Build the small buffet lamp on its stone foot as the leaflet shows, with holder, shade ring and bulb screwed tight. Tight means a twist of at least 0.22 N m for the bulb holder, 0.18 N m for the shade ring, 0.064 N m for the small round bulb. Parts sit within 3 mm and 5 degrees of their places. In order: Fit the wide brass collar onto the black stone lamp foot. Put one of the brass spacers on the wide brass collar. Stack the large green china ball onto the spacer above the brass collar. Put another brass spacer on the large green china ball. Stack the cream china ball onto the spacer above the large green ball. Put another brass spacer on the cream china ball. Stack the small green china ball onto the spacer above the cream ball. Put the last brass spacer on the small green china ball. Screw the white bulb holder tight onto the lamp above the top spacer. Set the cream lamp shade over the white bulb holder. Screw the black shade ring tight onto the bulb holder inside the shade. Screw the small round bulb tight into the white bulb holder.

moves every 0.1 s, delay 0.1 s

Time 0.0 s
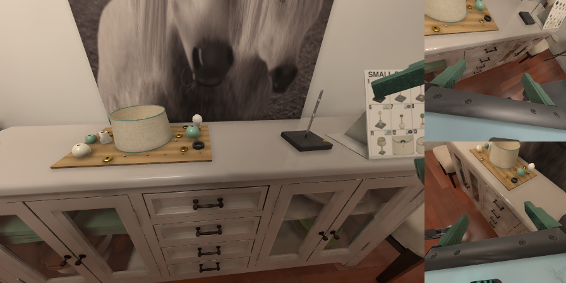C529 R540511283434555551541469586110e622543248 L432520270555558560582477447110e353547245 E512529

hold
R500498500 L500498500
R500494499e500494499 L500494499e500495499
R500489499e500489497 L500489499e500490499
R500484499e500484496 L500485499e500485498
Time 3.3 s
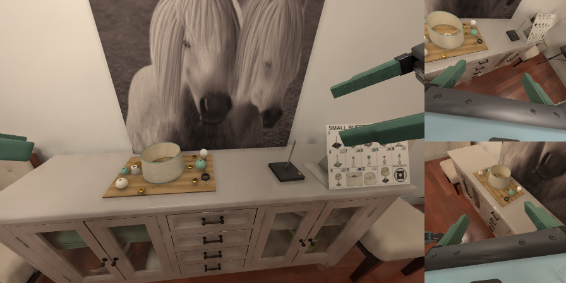C529 R544516303434556551541470586110e624546257 L436525291555558560582477447110e355551257 E512529

B502499500
B508495500
B516489501
B524484501
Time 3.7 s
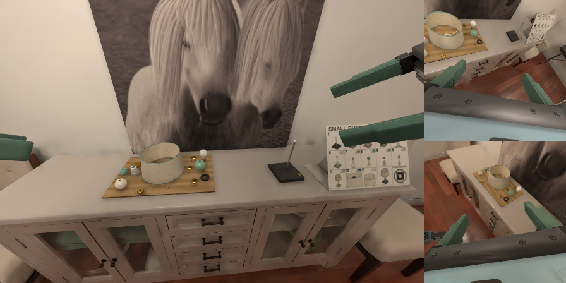C529 R544516303434556551541469586110e624546257 L436525291555558560582477447110e356551257 E512529

R504501503 B532479501
B539474501
B544471502
B548468502
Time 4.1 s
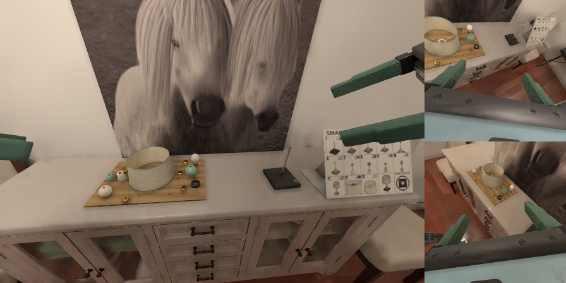C529 R544516303434556551541469586110e623546255 L436525291555558560582477447110e354551255 E512529

B552466502
B553465501
B554464501
B555464502
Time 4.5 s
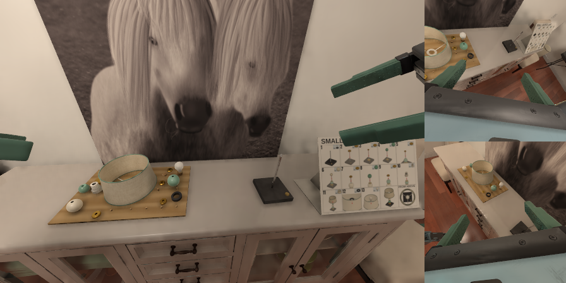C529 R544516303434556551541470586110e622546254 L436525291555558560582477447110e353551254 E512529

B553465502
B550467502
B547469502
B541472502
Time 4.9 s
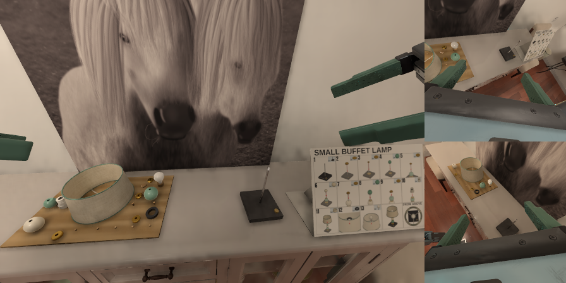C530 R544516303434556551541470586110e622546254 L436525291555558560582477447110e353551254 E512529

B535476501
B529481501
B522486500
B514491500
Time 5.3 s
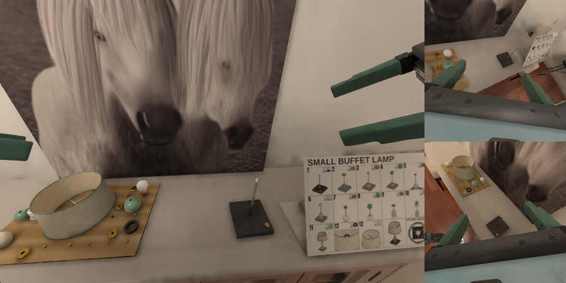C530 R544516303434556551541470586110e623546255 L436525291555558560582478447110e354551255 E512529

hold
hold
hold
hold
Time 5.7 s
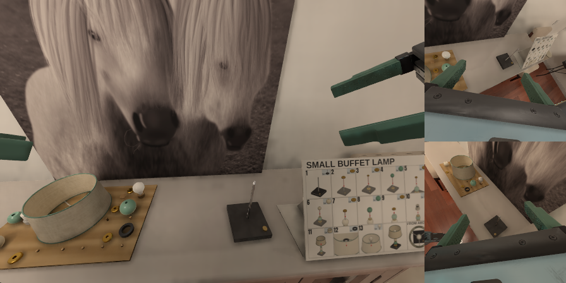C529 R544516303434556551541469586110e624546257 L436525291555558560582477447110e356551257 E512529

hold
hold
hold
hold
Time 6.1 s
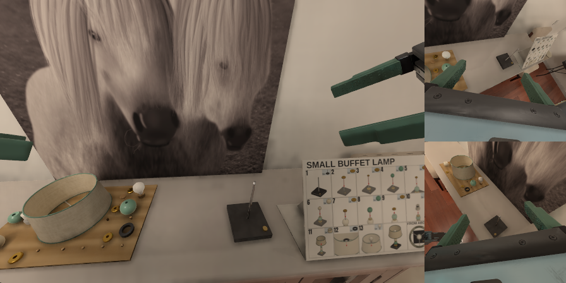C530 R544516303434556551541470586110e624546256 L436525291555558560582477447110e355551256 E512529

hold
hold
E501501
E516508
E544521
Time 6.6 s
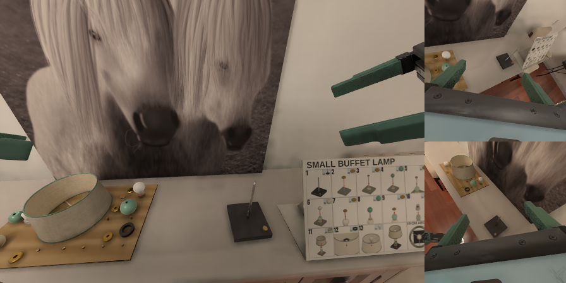C530 R544516303434556551541469586110e624546256 L437525291555558560582477447110e355551257 E512529

E572535
E584542
E574537
hold
